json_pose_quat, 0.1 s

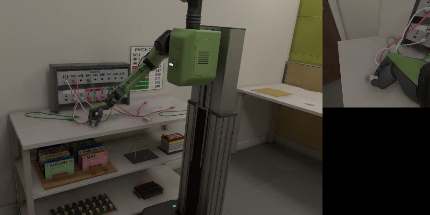R 356 -442 767, 33 36 -88, 73 -69 -1, 2, tips 15 34 125, 16 60 126, 7 43 73, -10 40 65. Base. Camera 796 1016 1352, -49 -82 -30, -86 50 7
{"arm": {"position": [0.356, -0.442, 0.767], "rotation": [0.102, -0.889, -0.383, -0.227], "gripper": 0.002, "thumb": [0.015, 0.034, 0.125], "index": [0.016, 0.060, 0.126], "middle": [0.007, 0.043, 0.073], "ring": [-0.010, 0.040, 0.065]}, "base": [0.000, 0.000, 0.000]}

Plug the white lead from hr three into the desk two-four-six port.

{"arm": {"rotation": [0.103, -0.890, -0.383, -0.226], "gripper": 0.000, "thumb": [0.019, 0.071, 0.106], "index": [0.023, 0.024, 0.106], "middle": [0.007, 0.043, 0.070], "ring": [-0.010, 0.040, 0.062]}}
